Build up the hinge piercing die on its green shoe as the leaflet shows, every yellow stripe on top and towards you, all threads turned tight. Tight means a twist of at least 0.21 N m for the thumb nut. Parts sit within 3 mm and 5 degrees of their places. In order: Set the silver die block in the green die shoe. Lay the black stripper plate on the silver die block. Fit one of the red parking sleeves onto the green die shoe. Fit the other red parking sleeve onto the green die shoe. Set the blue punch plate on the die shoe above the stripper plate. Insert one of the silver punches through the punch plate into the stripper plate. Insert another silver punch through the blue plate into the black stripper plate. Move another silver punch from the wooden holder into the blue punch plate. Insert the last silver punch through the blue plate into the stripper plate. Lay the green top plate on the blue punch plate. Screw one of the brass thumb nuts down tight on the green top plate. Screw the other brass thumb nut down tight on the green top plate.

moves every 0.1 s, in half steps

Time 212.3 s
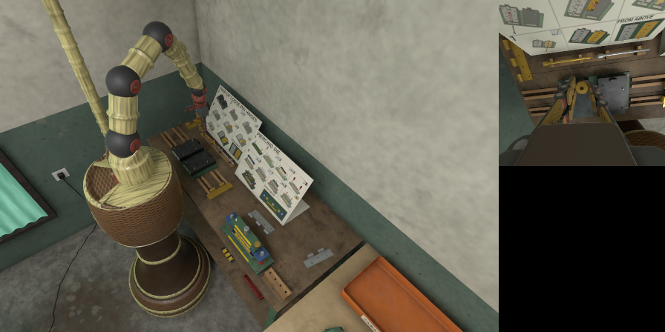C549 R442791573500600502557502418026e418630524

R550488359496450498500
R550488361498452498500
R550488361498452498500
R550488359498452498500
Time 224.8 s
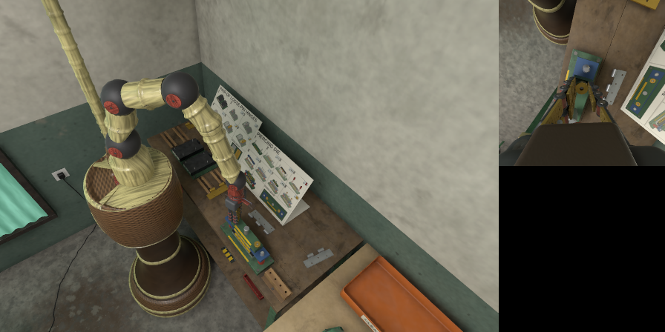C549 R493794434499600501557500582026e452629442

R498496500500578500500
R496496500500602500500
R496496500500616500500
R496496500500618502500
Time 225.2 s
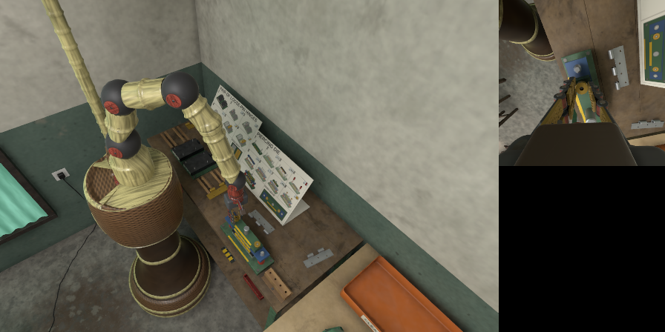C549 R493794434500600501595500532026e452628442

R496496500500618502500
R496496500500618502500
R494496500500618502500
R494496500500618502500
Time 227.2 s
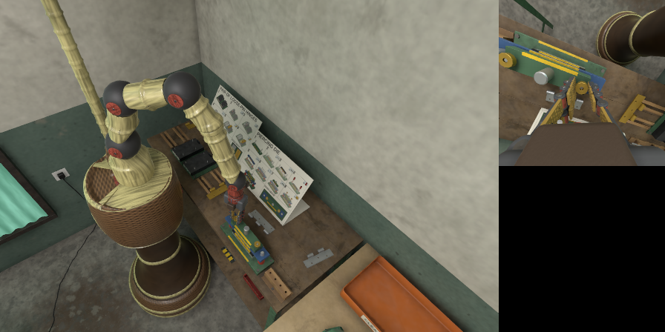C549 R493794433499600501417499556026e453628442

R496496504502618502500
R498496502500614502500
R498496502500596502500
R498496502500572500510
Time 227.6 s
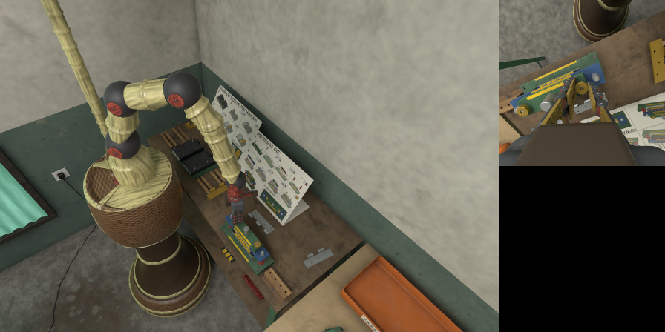C549 R493794433499600501471499596026e454628442

R498496502500540500509
hold
hold
Re522492493
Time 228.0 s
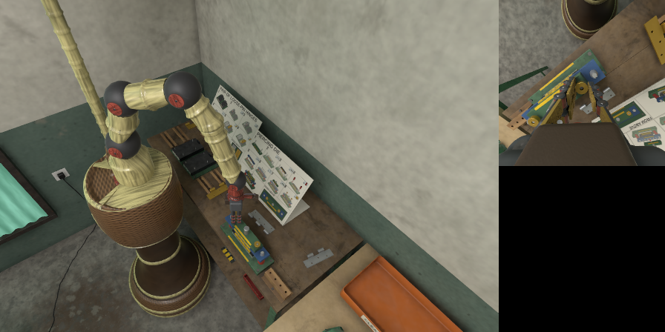C549 R493794434499600501496499600028e454628442

hold
hold
hold
hold
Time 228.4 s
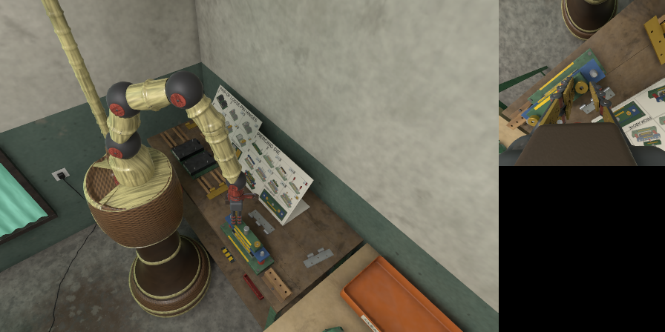C549 R493794434499600501496499600035e455627441

hold
hold
R496496500500478500500
R498496500500452500500
R498496500500420498500
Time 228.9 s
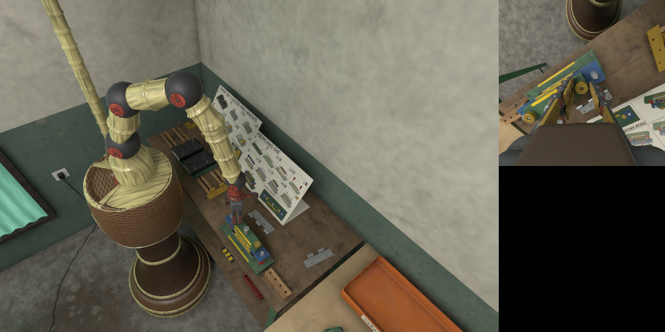C549 R493794433499600501481499598035e455627441

R498498502502398498500
R496498502502384498500
R496496500500382500500
R498496500500382498500
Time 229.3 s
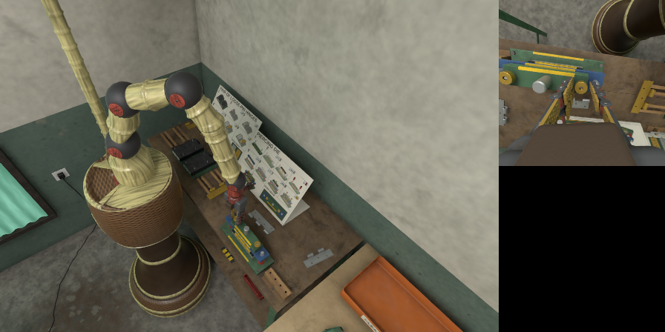C549 R493794434499600501426498567035e455628441

R498496502500382498500
R498496500500382498500
R498496500500382500500
R498496500500382500500
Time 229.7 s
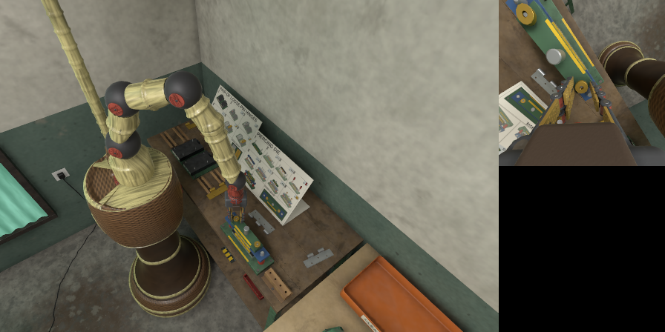C549 R493794434499600501402499481035e454628441

R496498502500382498500
R496498502500382498500
R496496500500384498500
R498496500500384500500
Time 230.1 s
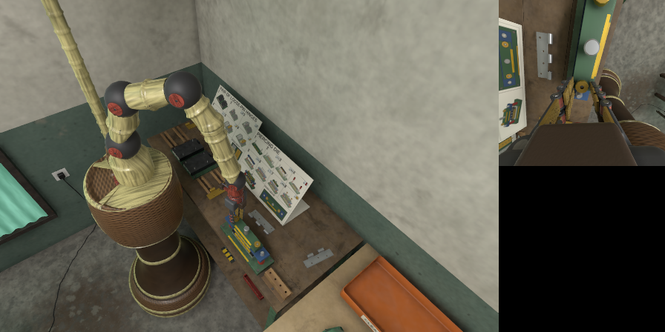C549 R493794434499600501446500416035e454628442

R498496500500382500500
R498498502500382500500
R498496500500382498500
R496498500500382498500
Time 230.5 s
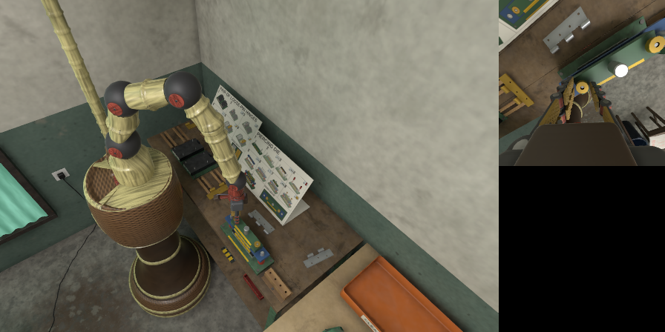C549 R493794434499600501524501403035e454628442

R496496500500382498500
R496498502500382500500
R498496502500382498500
R498498502500382498500
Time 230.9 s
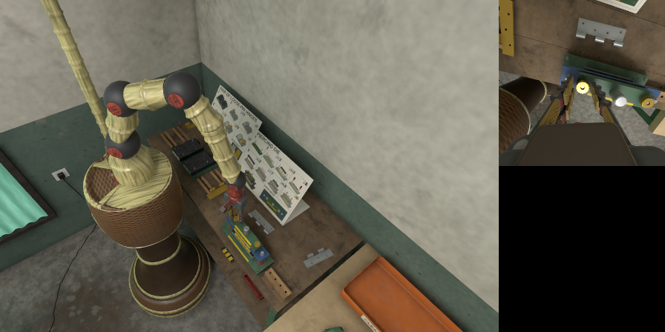C549 R493794434499600501587501451035e454628442

R498496500500384498500
R498496500500384500500
R498496500500382500500
R498496500500382498500
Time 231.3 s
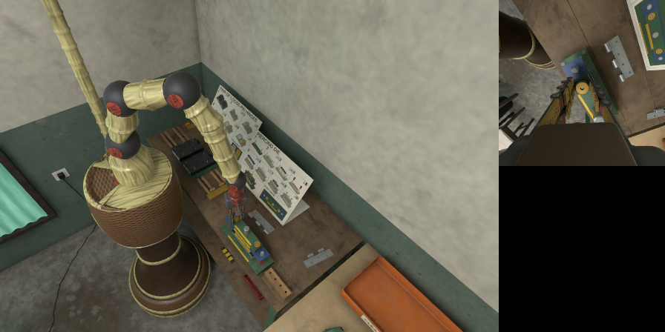C549 R493794434499600501596501530035e453628442

R496496500500386498500
R496496500500406498500
R496496502500430500500
R498496502500460500500
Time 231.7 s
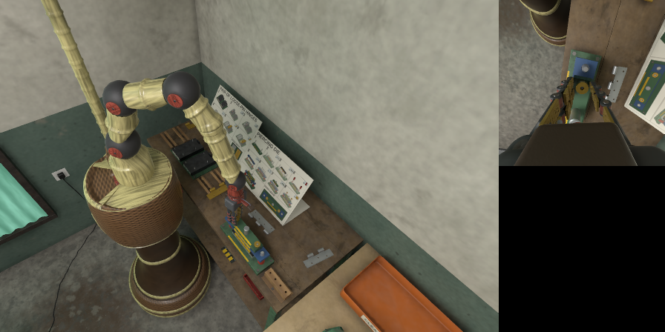C549 R493794433499600501561500579035e453628442

hold
hold
R496498500500502500465
hold
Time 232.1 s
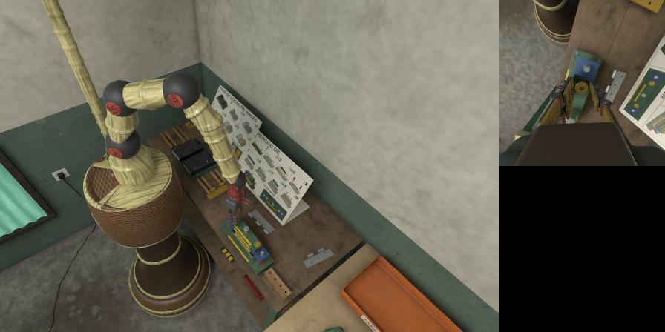C549 R493794434499600501551500586035e453628442

hold
hold
hold
hold
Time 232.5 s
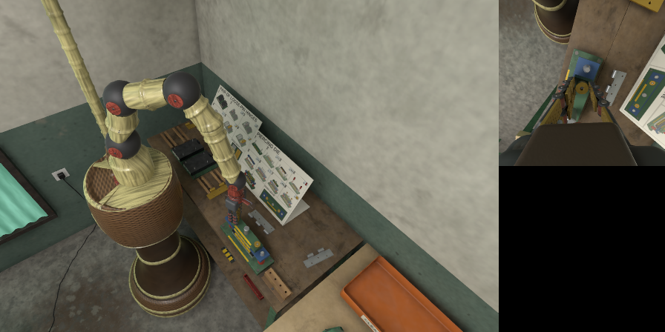C549 R493794434499600501552500586027e453628442

hold
hold
hold
hold
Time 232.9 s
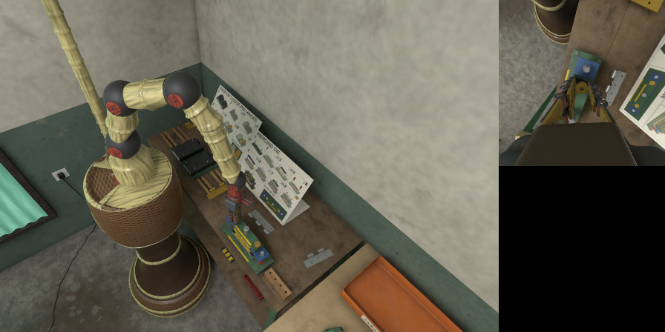C549 R493794434499600501552500586026e453628442

R498496500500502500500
R498496500500522500500
R496496500500548500500
R496496500500578500500
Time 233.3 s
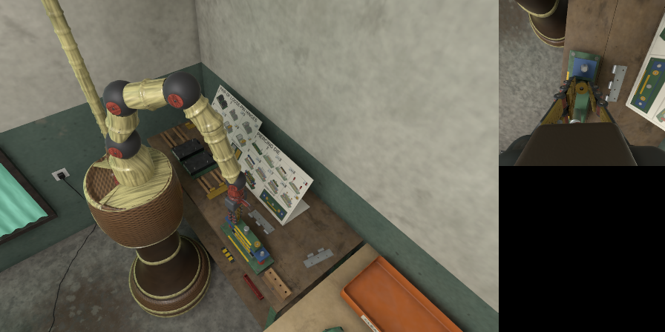C549 R493794434499600501568500573026e453628442

R496496500500602500500
R496496500500616500500
R496496500500618502500
R496496500500618502500
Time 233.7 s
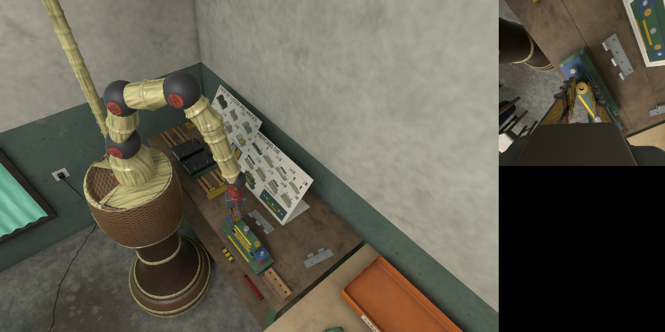C549 R493794434499600501599500514026e453628442

R496496500500618502500
R494496500500618502500
R494496500500618502500
R494496500500618502500
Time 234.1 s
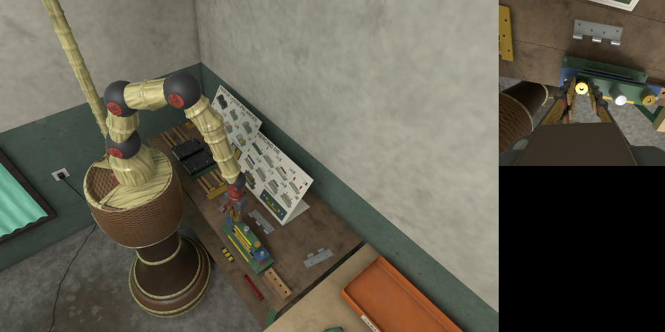C549 R493794434500600501572501430026e453628441

R494496500500618502500
R494496500500618504500
R492496502500618504500
R492496502500618502500
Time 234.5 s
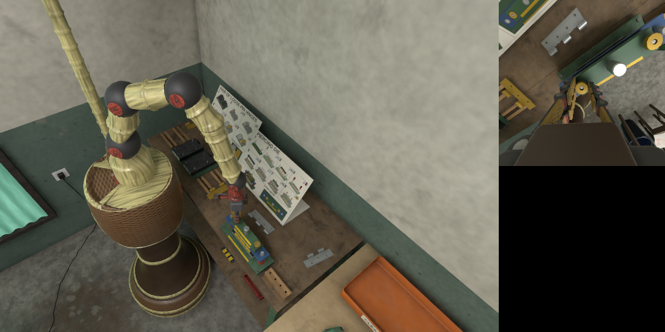C549 R493794433499600501499501400026e454628441

R492496502500618502500
R494496502502620502500
R494496504500620502500
R494496504500618502500
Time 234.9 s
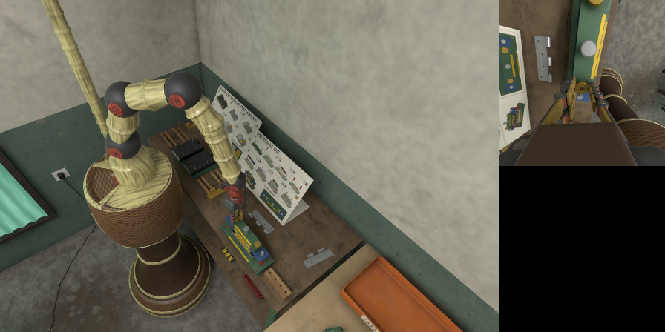C549 R493794433499600501434500425026e454628441

R494496504500618502500
R494496504502618500500
R494496504500618500500
R496496504500618502500
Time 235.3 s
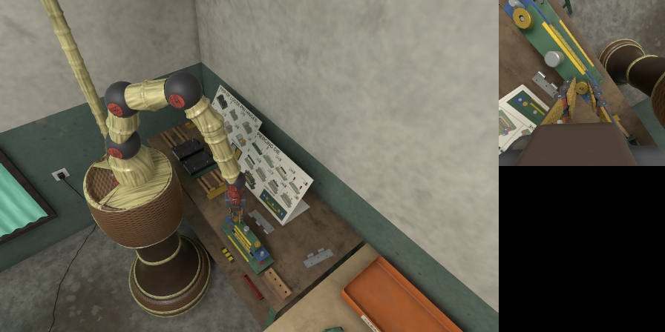C549 R493794433500600501400500496026e454628441

R496496504500618502500
R496496504502618502500
R496496504502618500500
R496496502502618500500
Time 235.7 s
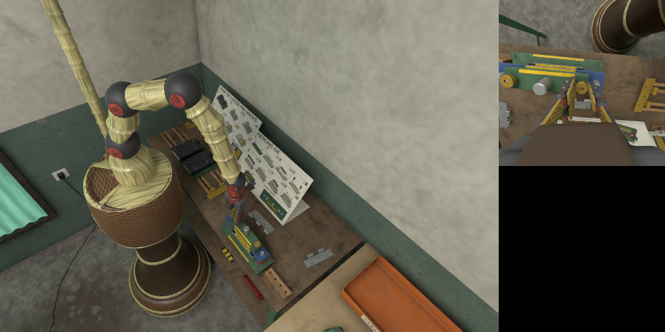C549 R493794433499600501428499570025e454628441

R498496502500616502500
R498496502500596502500
R498496502500570502510
R498496502502538500509
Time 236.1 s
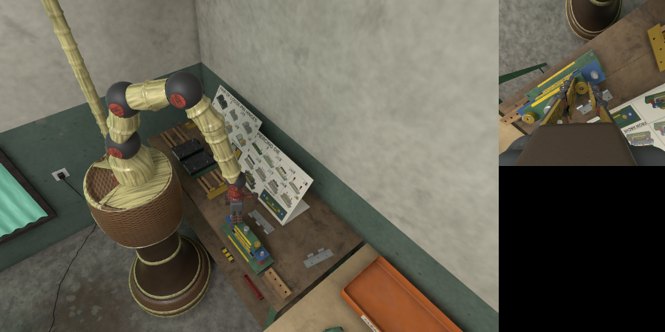C549 R493794434499600501491499600025e455628441

R496496502502516500500
hold
hold
hold
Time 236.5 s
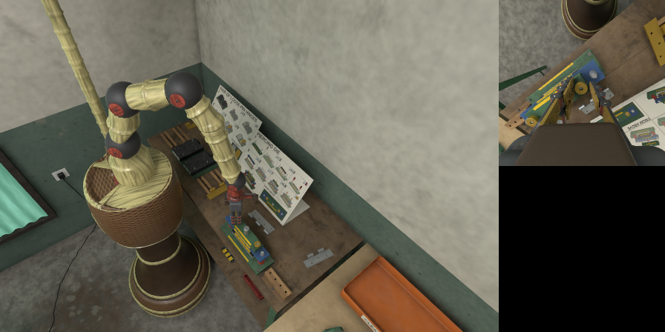C549 R493794434499600501494499600035e455628441

hold
R498496500
R498496500
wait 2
R498496500500476500500
